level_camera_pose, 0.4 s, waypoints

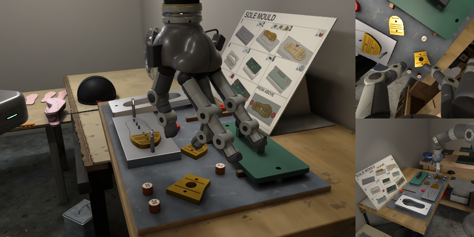R 4 221 505, -1 100 0, 70 1 -72, 40, tips 0 -33 176, 30 125 157, 0 31 178, -30 124 157. Base. Camera 332, -1 36 93, 100 3 0
R501555376499600500570501428040t500500500i500500500m500500500r500500500 B500500500

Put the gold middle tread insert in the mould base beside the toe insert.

R504565371499600500586501449039
